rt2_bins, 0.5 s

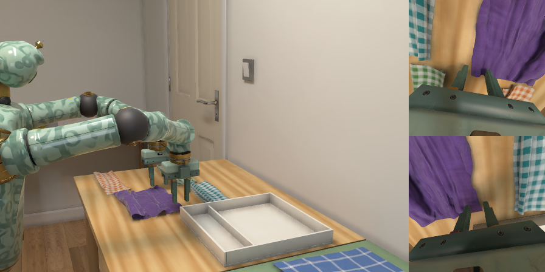R 632 -83 38, 0 1 -100, 100 0 0, 30. L 622 116 33, -1 -5 -100, -100 0 1, 39. Base. Camera 189 -1307 521, 39 90 -21, 92 -40 -1

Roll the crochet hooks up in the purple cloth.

0 128 127 119 130 128 128 187 130 128 121 133 127 128 167 128 128 128
